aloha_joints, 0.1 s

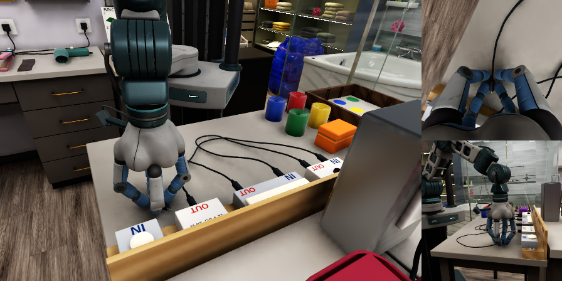R joints 10 -37 35 97 1 49 -96, 596 160 19, 0 -1 -100, -54 84 -1, 21, tips 0 -19 157, 22 0 158, 0 21 158, -20 0 158. Torso joints 576. Base. Camera 908 334 360, -83 -20 -53, -26 96 5
[0.176, -0.651, 0.606, 1.687, 0.009, 0.849, -1.671, 0.13, 0.000, -0.019, 0.157, 0.022, 0.000, 0.158, 0.000, 0.021, 0.158, -0.020, 0.000, 0.158, 0.576, 0.000, 0.000, 0.000]

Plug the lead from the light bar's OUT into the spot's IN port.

[0.176, -0.651, 0.607, 1.686, 0.009, 0.850, -1.671, 0.08, 0.000, -0.016, 0.157, 0.017, 0.000, 0.158, 0.000, 0.016, 0.158, -0.016, 0.000, 0.158, 0.576, 0.000, 0.000, 0.000]
